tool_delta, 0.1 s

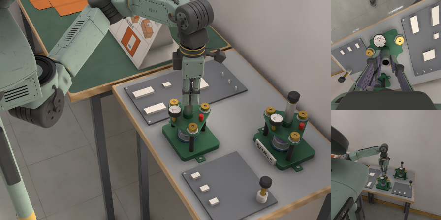R 72 834 927, 0 100 0, -8 0 100, 22. Base. Camera 1005, 1 69 72, 100 -1 0

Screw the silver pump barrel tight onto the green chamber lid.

R499500500500500501511 B500500500
